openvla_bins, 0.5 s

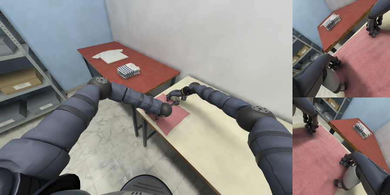R 206 37 782, -3 70 71, -77 -46 43, 52, tips 15 13 125, 21 80 126, 4 81 126, -12 80 122, -28 82 109. L 54 125 696, 1 69 72, 51 62 -60, 52, tips 15 -13 124, 21 -80 126, 4 -80 125, -13 -81 122, -27 -82 109. Base. Head 10 45. Camera 596, 0 -71 -71

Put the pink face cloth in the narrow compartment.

128 128 128 128 127 129 112 129 133 128 128 125 128 128 123 128 128 121 128 128 120 128 128 128 128 128 128 128 44 129 108 125 128 139 127 128 135 127 128 136 128 128 135 128 128 128 128 128 128
